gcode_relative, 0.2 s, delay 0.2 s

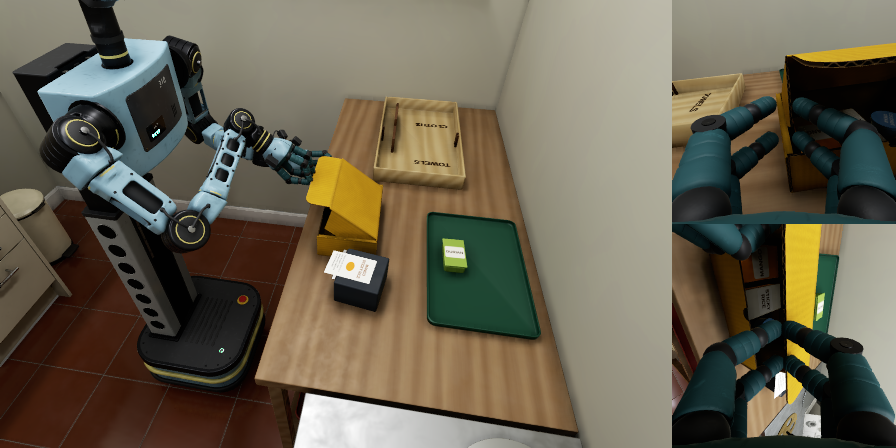R 485 28 1029, 79 1 -62, 62 0 79, 0, tips 19 -8 130, 19 5 130, -19 6 130, -19 -7 130. L 527 151 965, 99 -9 -8, -9 -99 -9, 13, tips 19 15 128, 19 -14 130, -19 -13 129, -19 16 131. Base. Camera 708 -824 1679, -12 72 -69, 98 17 0

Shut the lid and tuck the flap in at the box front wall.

T1 G91 G1 X0.4 Y0.9 Z-0.2 A0.0 B0.0 C0.0 S1.3
T1 M100 (thumb) 0.0 -2.5 1.4
T1 M100 (index) 0.0 5.3 2.6
T1 M100 (middle) 0.0 4.3 1.7
T1 M100 (ring) 0.0 -4.2 2.3
T2 G91 G1 X30.6 Y17.4 Z14.8 A-1.9 B8.6 C-4.6 S58.8
T2 M100 (thumb) 0.0 0.9 0.8
T2 M100 (middle) 0.0 -1.0 0.0
T2 M100 (ring) 0.0 -1.1 0.4
